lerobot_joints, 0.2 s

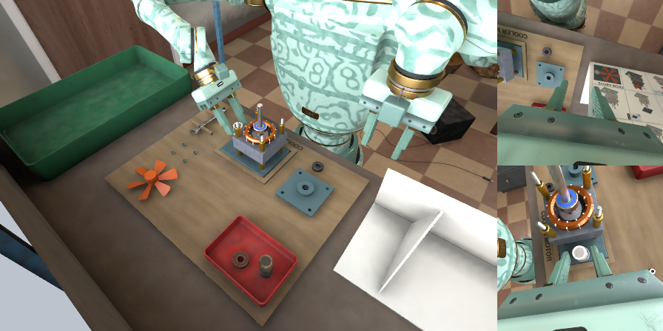R joints 102 53 -98 132 -105 58 -29, 396 -76 889, 1 57 -82, 100 0 1, 39. L joints 148 64 -114 136 148 -107 103, 359 254 1003, 0 0 -100, -1 100 0, 45. Torso joints 226. Base. Camera 777 321 1375, -47 -44 -76, -66 75 -3
{"right_j1.pos": 101.6, "right_j2.pos": 52.7, "right_j3.pos": -97.8, "right_j4.pos": 131.7, "right_j5.pos": -104.6, "right_j6.pos": 57.8, "right_j7.pos": -29.4, "right_grip.pos": 36, "left_j1.pos": 147.6, "left_j2.pos": 63.7, "left_j3.pos": -114.2, "left_j4.pos": 136.3, "left_j5.pos": 148.4, "left_j6.pos": -107.3, "left_j7.pos": 102.7, "left_grip.pos": 41, "t1.pos": 225.7, "forward.pos": 0.0, "left.pos": 0.0, "turn_left.pos": 0.0}

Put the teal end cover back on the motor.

{"right_j1.pos": 106.5, "right_j2.pos": 56.0, "right_j3.pos": -96.6, "right_j4.pos": 131.5, "right_j5.pos": -97.1, "right_j6.pos": 65.2, "right_j7.pos": -41.2, "right_grip.pos": 36, "left_j1.pos": 140.7, "left_j2.pos": 58.0, "left_j3.pos": -113.6, "left_j4.pos": 135.1, "left_j5.pos": 140.4, "left_j6.pos": -100.3, "left_j7.pos": 103.2, "left_grip.pos": 53, "t1.pos": 225.7, "forward.pos": 0.0, "left.pos": 0.0, "turn_left.pos": 0.0}
